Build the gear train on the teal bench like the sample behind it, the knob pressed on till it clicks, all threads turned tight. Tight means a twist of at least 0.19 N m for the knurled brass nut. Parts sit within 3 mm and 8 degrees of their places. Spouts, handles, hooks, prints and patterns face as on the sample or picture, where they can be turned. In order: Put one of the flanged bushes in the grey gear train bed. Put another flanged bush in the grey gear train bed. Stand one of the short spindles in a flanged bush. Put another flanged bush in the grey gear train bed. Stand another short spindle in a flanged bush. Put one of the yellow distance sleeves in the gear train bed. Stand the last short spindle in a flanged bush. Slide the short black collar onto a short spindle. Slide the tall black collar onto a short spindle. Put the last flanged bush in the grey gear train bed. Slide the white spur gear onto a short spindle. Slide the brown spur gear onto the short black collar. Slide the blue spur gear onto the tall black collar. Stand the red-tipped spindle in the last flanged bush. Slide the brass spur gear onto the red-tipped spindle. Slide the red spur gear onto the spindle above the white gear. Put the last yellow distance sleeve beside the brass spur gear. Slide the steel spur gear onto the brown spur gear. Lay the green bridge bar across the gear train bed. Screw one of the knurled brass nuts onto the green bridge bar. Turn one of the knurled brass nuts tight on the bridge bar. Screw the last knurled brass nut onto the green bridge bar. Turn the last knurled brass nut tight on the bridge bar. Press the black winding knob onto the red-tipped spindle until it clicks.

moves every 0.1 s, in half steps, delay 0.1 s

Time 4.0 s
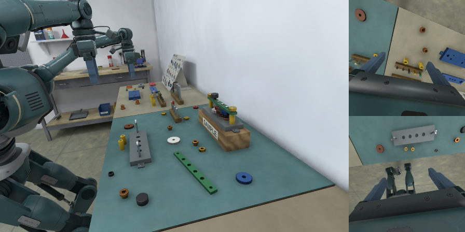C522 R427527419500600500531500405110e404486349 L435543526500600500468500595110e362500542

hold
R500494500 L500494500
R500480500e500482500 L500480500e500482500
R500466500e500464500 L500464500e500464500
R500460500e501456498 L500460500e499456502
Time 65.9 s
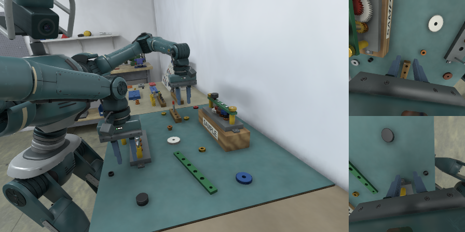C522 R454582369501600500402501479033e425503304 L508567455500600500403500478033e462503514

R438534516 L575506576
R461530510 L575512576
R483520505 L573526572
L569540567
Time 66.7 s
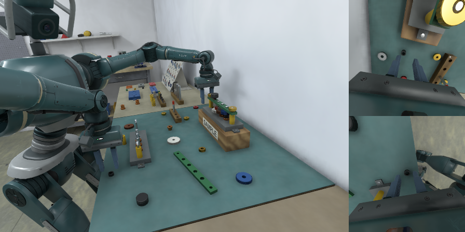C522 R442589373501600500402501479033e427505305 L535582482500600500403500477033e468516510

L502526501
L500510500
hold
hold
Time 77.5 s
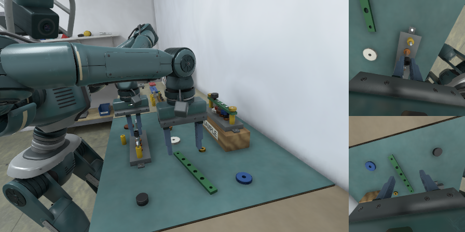C522 R501566355501600500402501478066e437504315 L460574399500600500403500478016e470495469

L501510498
L500512500
L500512500
L500512500
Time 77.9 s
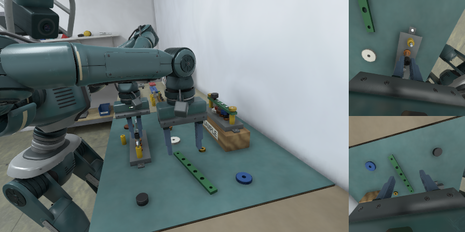C522 R501566355501600500402501478066e437504315 L460577399500600500402500478016e470496469

L500510500
L500510500
L500512500
L500512500
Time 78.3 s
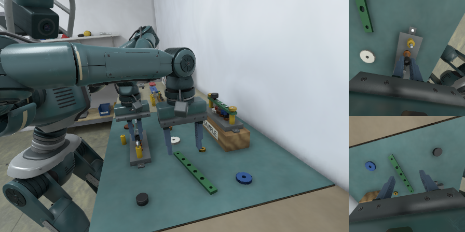C522 R501566355501600500402501478066e437504315 L461579399500600500403500478016e470497468

L500512500
L500512500
L500512500
L500510500
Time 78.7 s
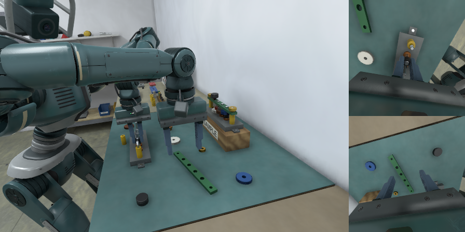C522 R501566355501600500402501478066e437504315 L461582399500600500403500478016e471499468

L500510500
L500512500
L500512500
L500512500
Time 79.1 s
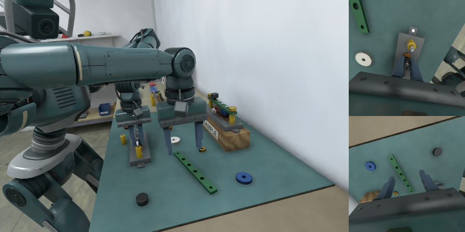C522 R501566355501600500402501478066e437504315 L461584399500600500402500478016e471500467

L500512500
L500512500
L500510500
L500510500
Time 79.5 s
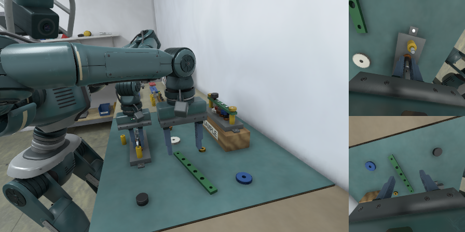C522 R501566355501600500402501478066e437504315 L460587399500600500403500478016e472501466

hold
hold
R486500486499506502500 L500502500500500500510
R471498469499512502500 L500498500
